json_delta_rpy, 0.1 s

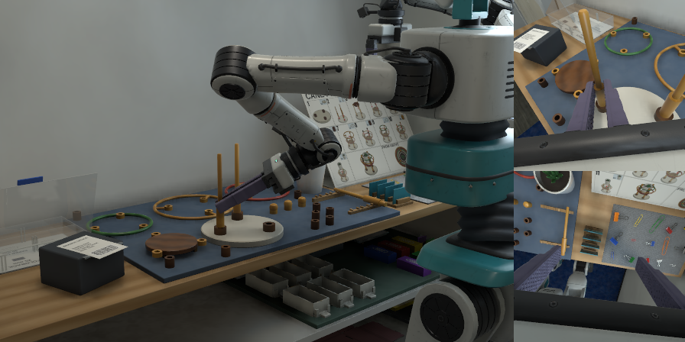R 435 -220 304, 0 0 -100, 0 -100 0, 128. L 428 358 95, 56 65 -51, 76 -65 -1, 16. Base. Camera -727 1308 552, 72 -65 -25, -67 -74 0

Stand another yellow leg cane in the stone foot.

{"left": {"grip": 0.24}}
